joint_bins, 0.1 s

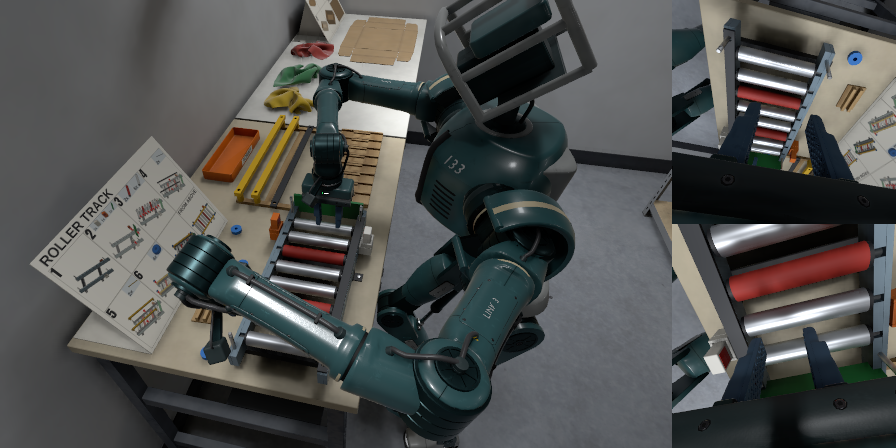R joints 89 27 -88 118 -90 91 13, 353 -54 131, 0 0 -100, 97 -22 0, 37. L joints 110 57 -96 84 119 -96 108, 477 292 263, -8 -33 -94, 98 -22 -1, 45. Torso joints 378. Base. Camera 338 681 843, 0 -71 -70, -100 0 0

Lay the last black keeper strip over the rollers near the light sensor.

128 144 129 130 128 129 114 86 128 128 128 128 128 128 128 104 128 128 128 128
